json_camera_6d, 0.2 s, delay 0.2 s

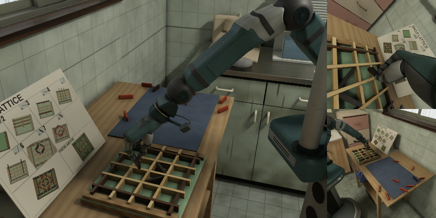R -80 139 990, -12 82 56, -94 9 -34, 0, tips 15 37 125, 16 56 125, 6 40 65. Base. Camera 662, 1 -89 -45
{"arm": {"position": [-0.080, 0.139, 0.990], "rotation": [0.328, 0.563, -0.759, -0.937, 0.089, -0.338], "gripper": 0.000, "thumb": [0.015, 0.037, 0.125], "index": [0.016, 0.056, 0.125], "middle": [0.006, 0.040, 0.065]}, "base": [0.000, 0.000, 0.000]}

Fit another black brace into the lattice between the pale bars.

{"arm": {"position": [-0.078, 0.159, 0.979], "rotation": [0.359, 0.557, -0.748, -0.927, 0.119, -0.356], "gripper": 0.000, "thumb": [0.015, 0.042, 0.123], "index": [0.016, 0.052, 0.125], "middle": [0.006, 0.040, 0.065]}, "base": [0.000, 0.000, 0.000]}
